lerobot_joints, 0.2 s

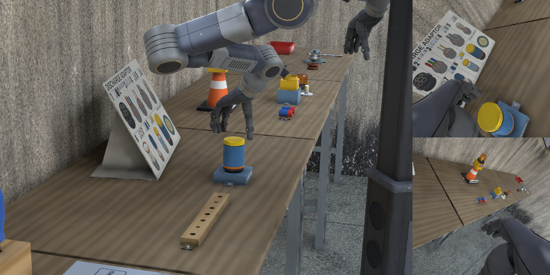R joints 43 66 -66 112 43 -98 49, 495 -163 1191, 0 0 -100, 100 0 0, 96, tips 15 -12 123, 21 106 124, 4 106 125, -13 107 122, -28 104 102. L joints 59 66 -119 116 18 -84 103, 417 223 998, 0 0 -100, -87 -49 0, 88, tips 15 5 125, 21 -98 126, 4 -99 125, -13 -99 122, -27 -95 107. Torso joints 751. Base. Camera -1305 765 1494, 93 -25 -27, -25 -97 1
{"right_j1.pos": 43.2, "right_j2.pos": 66.4, "right_j3.pos": -65.5, "right_j4.pos": 112.3, "right_j5.pos": 43.1, "right_j6.pos": -98.0, "right_j7.pos": 49.0, "right_grip.pos": 100, "right_thumb_x.pos": 14.9, "right_thumb_y.pos": -12.0, "right_thumb_z.pos": 123.1, "right_index_x.pos": 21.1, "right_index_y.pos": 105.6, "right_index_z.pos": 124.2, "right_middle_x.pos": 3.9, "right_middle_y.pos": 106.3, "right_middle_z.pos": 125.3, "right_ring_x.pos": -12.6, "right_ring_y.pos": 106.7, "right_ring_z.pos": 121.6, "right_little_x.pos": -28.2, "right_little_y.pos": 104.3, "right_little_z.pos": 102.2, "left_j1.pos": 59.0, "left_j2.pos": 66.2, "left_j3.pos": -118.5, "left_j4.pos": 116.2, "left_j5.pos": 18.2, "left_j6.pos": -84.4, "left_j7.pos": 102.8, "left_grip.pos": 92, "left_thumb_x.pos": 14.6, "left_thumb_y.pos": 4.6, "left_thumb_z.pos": 124.5, "left_index_x.pos": 21.3, "left_index_y.pos": -98.1, "left_index_z.pos": 125.5, "left_middle_x.pos": 3.5, "left_middle_y.pos": -98.5, "left_middle_z.pos": 125.2, "left_ring_x.pos": -12.8, "left_ring_y.pos": -98.5, "left_ring_z.pos": 122.1, "left_little_x.pos": -26.9, "left_little_y.pos": -95.3, "left_little_z.pos": 106.7, "t1.pos": 750.8, "forward.pos": 0.0, "left.pos": 0.0, "turn_left.pos": 0.0}

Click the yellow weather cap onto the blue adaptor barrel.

{"right_j1.pos": 43.3, "right_j2.pos": 66.4, "right_j3.pos": -65.6, "right_j4.pos": 112.3, "right_j5.pos": 43.1, "right_j6.pos": -98.0, "right_j7.pos": 49.0, "right_grip.pos": 100, "right_thumb_x.pos": 14.9, "right_thumb_y.pos": -12.0, "right_thumb_z.pos": 123.1, "right_index_x.pos": 21.1, "right_index_y.pos": 105.6, "right_index_z.pos": 124.3, "right_middle_x.pos": 3.9, "right_middle_y.pos": 106.3, "right_middle_z.pos": 125.3, "right_ring_x.pos": -12.6, "right_ring_y.pos": 106.7, "right_ring_z.pos": 121.6, "right_little_x.pos": -28.2, "right_little_y.pos": 104.3, "right_little_z.pos": 102.2, "left_j1.pos": 57.9, "left_j2.pos": 67.6, "left_j3.pos": -116.4, "left_j4.pos": 123.3, "left_j5.pos": 20.4, "left_j6.pos": -91.5, "left_j7.pos": 104.6, "left_grip.pos": 91, "left_thumb_x.pos": 14.7, "left_thumb_y.pos": 4.6, "left_thumb_z.pos": 124.5, "left_index_x.pos": 21.2, "left_index_y.pos": -97.6, "left_index_z.pos": 125.4, "left_middle_x.pos": 3.6, "left_middle_y.pos": -98.7, "left_middle_z.pos": 125.2, "left_ring_x.pos": -12.7, "left_ring_y.pos": -98.1, "left_ring_z.pos": 121.9, "left_little_x.pos": -27.7, "left_little_y.pos": -99.1, "left_little_z.pos": 104.8, "t1.pos": 750.8, "forward.pos": 0.0, "left.pos": -0.2, "turn_left.pos": 0.0}
